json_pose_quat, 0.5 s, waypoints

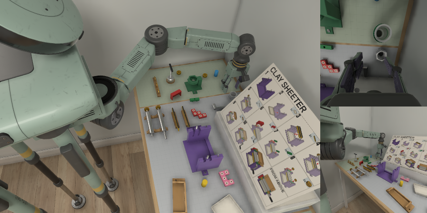R 834 13 80, -1 0 -100, 98 -19 -1, 58. Base. Camera 207 -512 877, 26 56 -79, 90 -43 -1
{"arm": {"position": [0.834, 0.013, 0.080], "rotation": [0.004, -0.770, -0.638, 0.002], "gripper": 0.058}, "base": [0.000, 0.000, 0.000]}

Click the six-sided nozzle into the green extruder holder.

{"arm": {"position": [0.862, 0.000, 0.064], "rotation": [0.000, -0.707, -0.707, -0.002]}}
